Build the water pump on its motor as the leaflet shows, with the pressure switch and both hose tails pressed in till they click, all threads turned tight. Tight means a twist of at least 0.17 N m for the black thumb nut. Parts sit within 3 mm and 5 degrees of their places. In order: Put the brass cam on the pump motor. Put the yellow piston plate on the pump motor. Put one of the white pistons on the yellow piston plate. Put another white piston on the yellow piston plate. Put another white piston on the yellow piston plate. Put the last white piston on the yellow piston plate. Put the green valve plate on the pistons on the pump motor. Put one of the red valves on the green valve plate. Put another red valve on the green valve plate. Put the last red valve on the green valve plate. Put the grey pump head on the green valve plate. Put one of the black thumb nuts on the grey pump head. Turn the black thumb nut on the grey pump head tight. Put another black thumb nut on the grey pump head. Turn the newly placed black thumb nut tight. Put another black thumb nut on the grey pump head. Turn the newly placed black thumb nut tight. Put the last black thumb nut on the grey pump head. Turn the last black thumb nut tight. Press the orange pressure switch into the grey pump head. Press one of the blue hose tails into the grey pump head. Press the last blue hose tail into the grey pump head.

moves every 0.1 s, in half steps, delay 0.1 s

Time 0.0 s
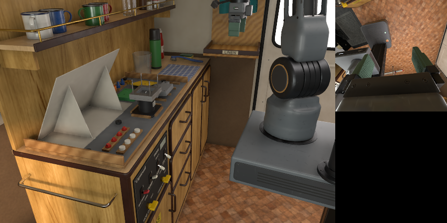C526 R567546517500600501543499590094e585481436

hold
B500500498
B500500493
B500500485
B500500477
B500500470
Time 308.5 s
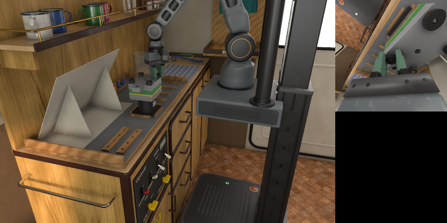C526 R487593533499600501414499449024e548484525

R500500500500524500494
R500500500500566500500
R500500500500596500500
R500500500500606500500
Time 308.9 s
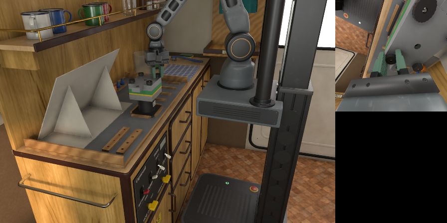C526 R487593533499600501402499478023e548484525

R500500500500608500500
R500500500500608500500
R500500500500608500500
R500500500500608500500
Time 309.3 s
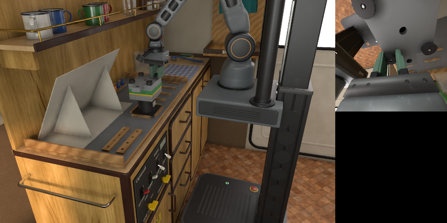C526 R487593533500600501416499554023e547484525

R500500500500608498500
R500500500502608498500
R500500500502608500500
R500500500502608500500
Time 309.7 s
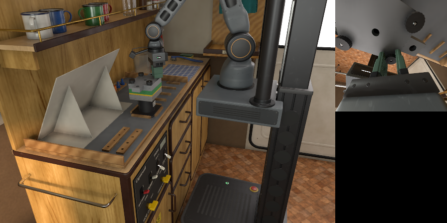C526 R487593533502600501480500598023e547484525

R500500500502608500500
R500500500502608500500
R500500502502608500500
R500500502502608500500
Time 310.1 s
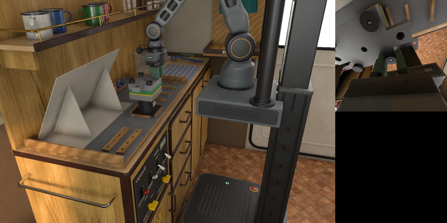C526 R487593533501600499557500582023e547484525

R500500502502608500500
R500500502500608498500
R500500502500608498500
R500500502502608498500
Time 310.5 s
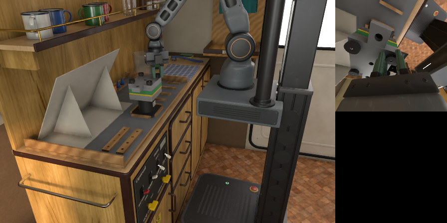C526 R487593533501600498599500517023e547484526

R500500502502608498500
R500500502502608500500
R500500502500608500500
R500500502500608500500
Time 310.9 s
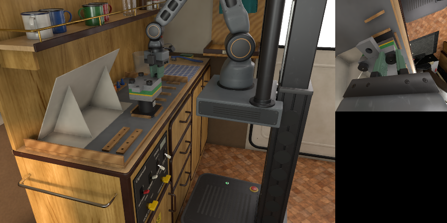C526 R487593533499600498581499441023e547484526

R500500502500608500500
R500500502500608498500
R500500502500584498500
R500500502500540500500
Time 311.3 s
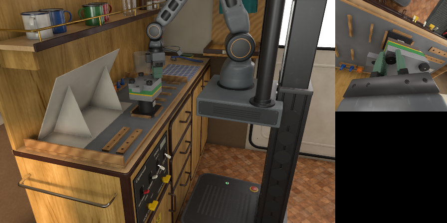C526 R487593533499600499516499401023e547484526

R500500500502510500500
hold
hold
R500500502500500500500
hold
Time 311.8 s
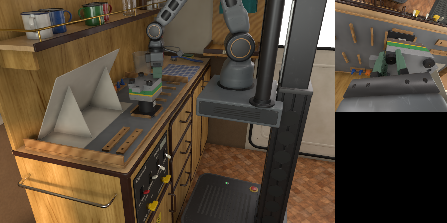C526 R487593533499600499505499400023e547484525

hold
R500500502500500500510
R500500502500500500509
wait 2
R500500500
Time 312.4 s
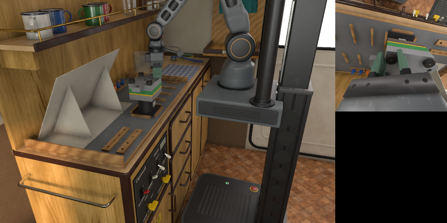C526 R487593533499600499505499400033e547484525

hold
R500500500500476500500
R500500500500432500500
R500500500500402500500
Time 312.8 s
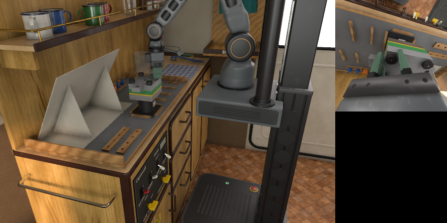C526 R487593533499600499519499402032e547484525

R500500500500394500500
R500500500498394500500
R500500500498392500500
R500500500500392500500
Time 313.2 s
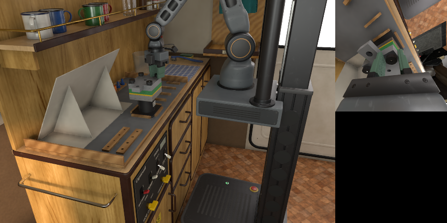C526 R487593533500600498582499443032e547484526

R500500500500392500500
R500500500498392500500
R500500500498392500500
R500500500500392500500
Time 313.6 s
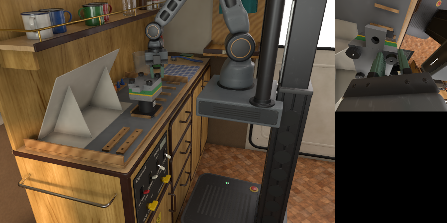C526 R487593533501600498598499520032e547484526

R500500500500392500500
R500500500498392500500
R500500500498394500500
R500500500500394500500
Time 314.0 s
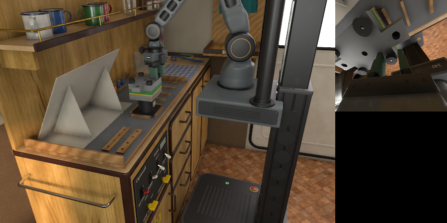C526 R487593533502600499554500584032e546484526

R500500500500392500500
R502500500498392500500
R502500502498392500500
R500500502500392502500
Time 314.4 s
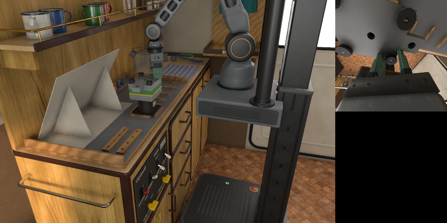C526 R487593533502600500478500598032e546484525

R498500500500392502500
R500498500500392500500
R500498500500392500500
R500500500500394500500
